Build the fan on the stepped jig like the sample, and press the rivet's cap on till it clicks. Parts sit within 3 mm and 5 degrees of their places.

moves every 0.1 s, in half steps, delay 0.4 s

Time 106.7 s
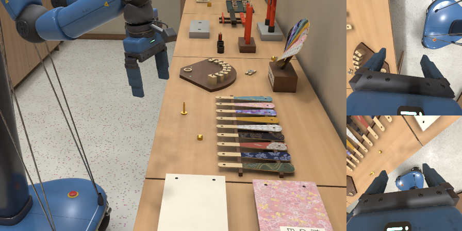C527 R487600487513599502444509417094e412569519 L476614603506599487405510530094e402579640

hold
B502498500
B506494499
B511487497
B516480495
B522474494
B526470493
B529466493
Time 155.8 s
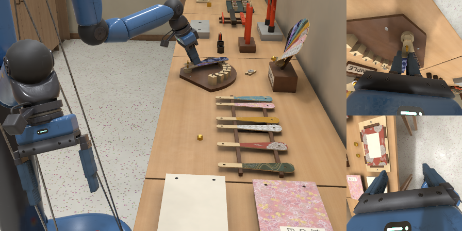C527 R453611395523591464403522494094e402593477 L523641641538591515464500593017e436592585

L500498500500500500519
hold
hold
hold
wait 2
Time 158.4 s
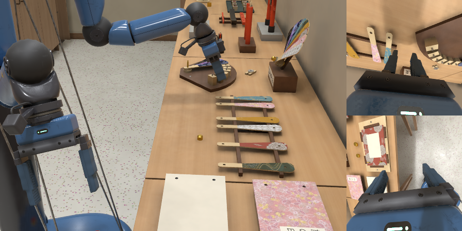C527 R453611395523591464403522494094e402593477 L543635586539592500500500600036e441592581

L500502498
hold
hold
hold
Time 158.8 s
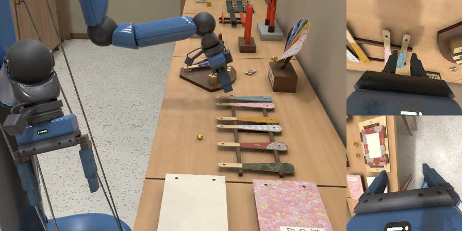C527 R454611395523591464403522494094e402593477 L547640575538592497508500600036e445591580

L500498500
hold
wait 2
L506516501
L510532503500500498500
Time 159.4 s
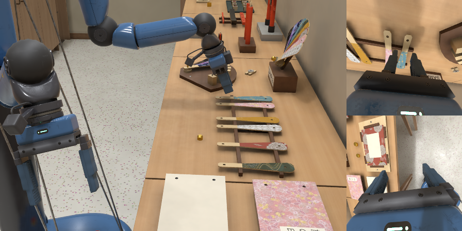C527 R454611395523591464403522494094e402593477 L547640575538592497508500600036e445591580

L510534503
L506528501
L502514500
hold
hold
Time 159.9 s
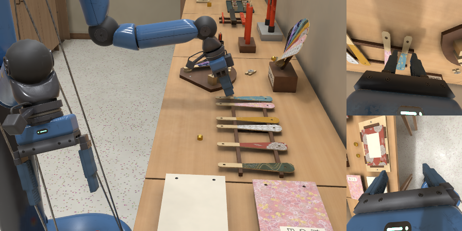C527 R453611395523591464403522494094e402593477 L548643575538592497508500600036e445591580

L500500500500500500464
hold
hold
hold
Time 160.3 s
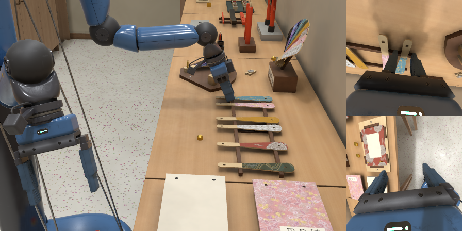C527 R454611395523591464403522494094e402593477 L549647575539592497508500600036e446591580

hold
hold
L498496500
L498482500
L500462502
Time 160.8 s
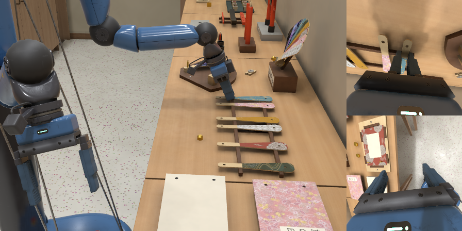C527 R454611395523591464403522494094e402593477 L549648575539592497508500600017e446591580

L497438508500498500500
L491422522
L479436550500496500500
L470462575500492502500
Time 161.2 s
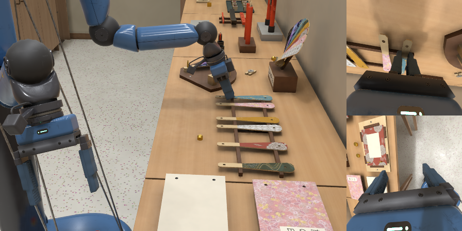C527 R454611395523591464403522494094e402593477 L549646575539592497508500600017e446591580

L464484588500490502500
L463498592500490500500
L463502594500490500500
L463502592502490500500
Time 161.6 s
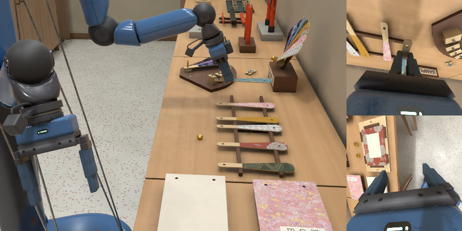C527 R454611395523591464403522494094e402593477 L546632581539592497506500600017e444591581

L463502592502490500500
L463502592500492500500
L463500594500492500500
L463500592502490500500
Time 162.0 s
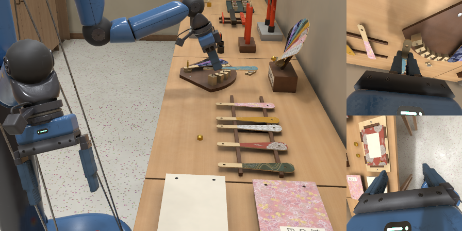C527 R453611395523591464403522494094e402593477 L538630601539592500499501600017e439592583

L466502584502490502500
L470502573500492502500
L479500551500494500500
L488500530
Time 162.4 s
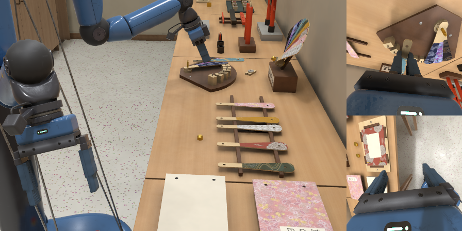C527 R453611395523591464403522494094e402593477 L531630619539592502493501600017e437592585

L496500513
L499498504
hold
L500500500
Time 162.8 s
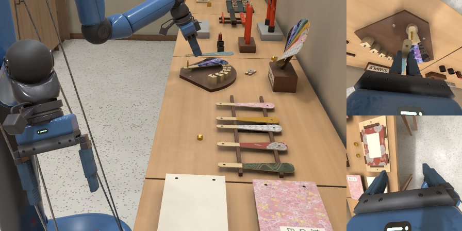C527 R453611395523591464403522494094e402593477 L524630637539592505486501599017e438592587

hold
hold
hold
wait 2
L500512500
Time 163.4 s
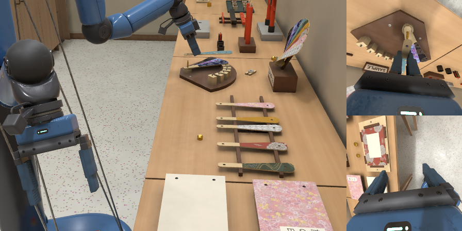C527 R453611395523591464403522494094e402593477 L523630639539592505486500599017e438592588

L500526500
L500530500
L500526500
L500520500
L500514500
hold
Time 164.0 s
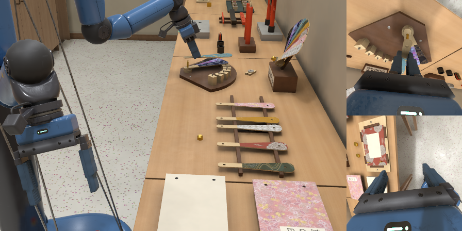C527 R453611395523591464403522494094e402593477 L523633639539592505486501599017e438592588

hold
hold
L500510500
L500518500
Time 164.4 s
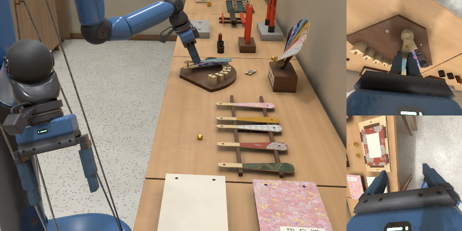C527 R453611395523591464403522494094e402593477 L523638639539592505486500599017e438592587

L500518500
L500514500
L500508500
hold
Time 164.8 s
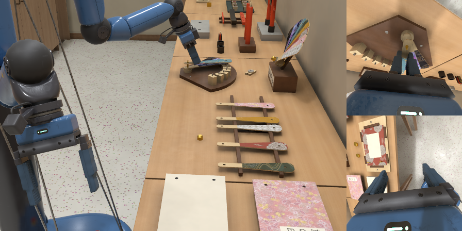C527 R453611395523591464403522494094e402593477 L523640639539592505486500599017e438592587

hold
L500500500500500500519
hold
hold
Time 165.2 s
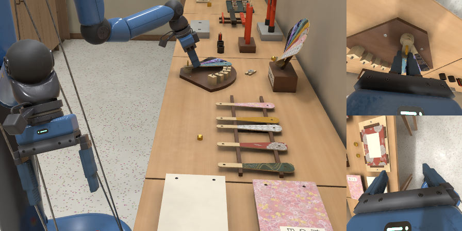C527 R453611395523591464403522494094e402593477 L523642639539592505486500599017e437592587

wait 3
L500496500
L500478500
L499460494
L502448469
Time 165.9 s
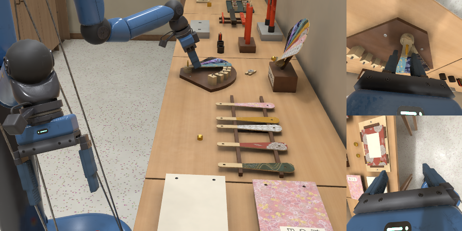C527 R453611395523591464403522494094e402593477 L523643639539592505486500599036e438592587

L506448441500502500500
L508470414500504500500
L510494398500504500500
L511504391500504498500
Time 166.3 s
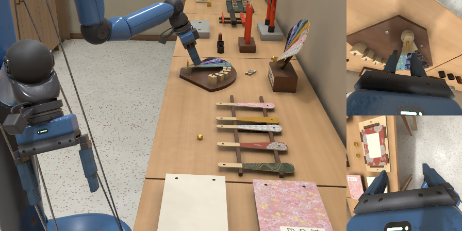C527 R454611395523591464403522494094e402593477 L524638639539592505486500599036e438592587

L511504391500504498500
L511504391500504500500
L511504391498506500500
L511506391
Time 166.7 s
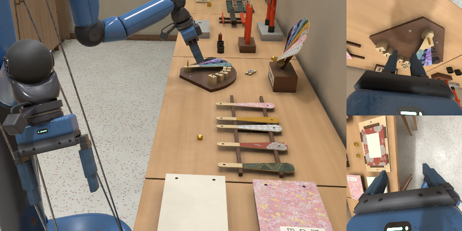C527 R453611395523591464403522494094e402593477 L525631621539592505488500599036e433593582

L511506391498504498500
L511506391500506498500
L511506391
L513506391498504500500
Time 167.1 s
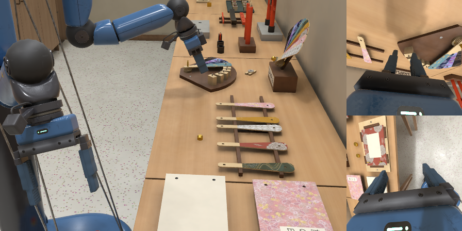C527 R453611395523591464403522494094e402593477 L527632597540592504491500600036e427593580

L511508391498506500500
L511506391
L511506391498504500500
L513506391498504500500
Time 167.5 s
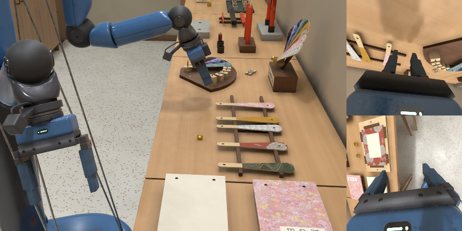C527 R453611395523591464403522494094e402593477 L530633573541591503494499600036e427593581

L513508391500506500500
L511506391
L511506391498504498500
L511506391498506498500
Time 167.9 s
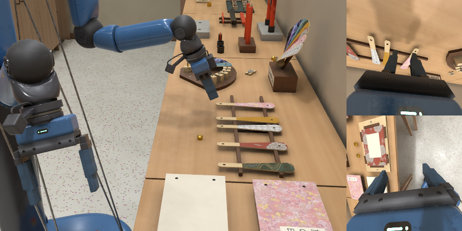C527 R454611395523591464403522494094e402593477 L532635549541591501497500600036e435592578

L509506394
L511504393500504500500
L511506391500504500500
L511506391498504500500
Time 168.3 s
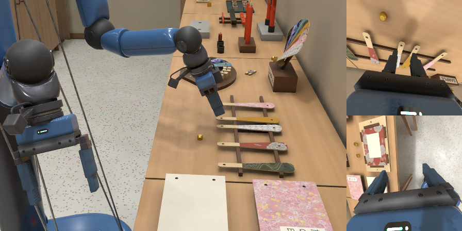C527 R454611395523591464403522494094e402593477 L534637525541591500500500600036e445591570

L511506393498506500500
L510504400
L508504412500504500500
L505502437
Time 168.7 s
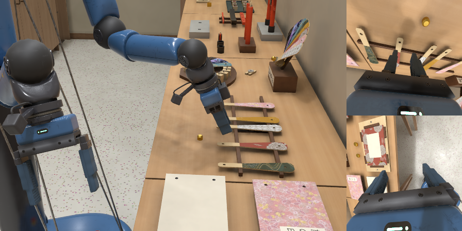C527 R453611395523591464403522494094e402593477 L537638501541591499503499600036e454586556

L503500461
L499500482498502498500
hold
hold
